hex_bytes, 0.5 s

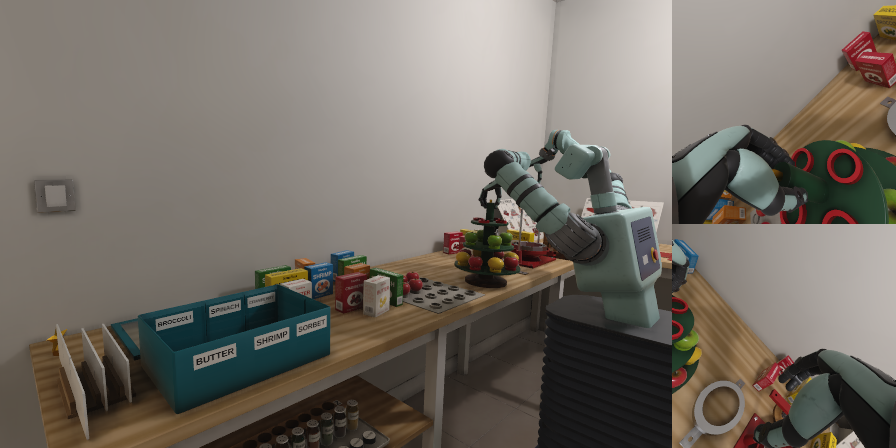R 843 67 1725, 0 100 0, -65 0 76, 51, tips 12 7 104, 18 71 105, 4 71 105. L 627 160 1601, -2 100 -3, 73 -1 -68, 23, tips 13 -19 105, 18 -55 105, 4 -56 105. Base. Camera 479, 0 15 99, 100 -1 0

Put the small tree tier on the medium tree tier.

8008008008008008005C6800800800800800800800800800800804892800800800E4C800800800800800800800800800800800800
